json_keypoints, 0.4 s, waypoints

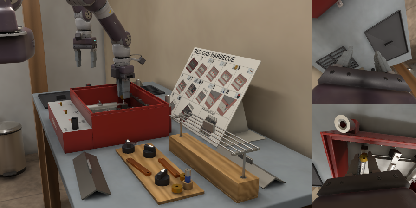R 489 113 86, 0 0 -100, 30 -95 0, 24. L 399 381 178, -1 -1 -100, -77 64 0, 64. Base. Camera 67 -1245 439, 37 89 -27, 92 -39 -2
{"right": {"points": [488.1, 112.5, 205.6, 481.9, 133.8, 85.7, 495.1, 91.6, 85.6]}, "left": {"points": [400.2, 381.8, 297.9, 366.8, 407.8, 178.0, 431.7, 354.3, 177.8]}, "base": [0.0, 0.0, 0.000]}

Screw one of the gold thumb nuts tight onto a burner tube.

{"right": {"points": [488.4, 112.4, 195.7, 485.9, 122.2, 75.7, 491.8, 103.1, 75.7]}, "left": {"points": [400.2, 381.7, 297.9, 366.8, 407.7, 178.0, 431.7, 354.3, 177.8]}, "base": [0.2, -0.1, 0.000]}
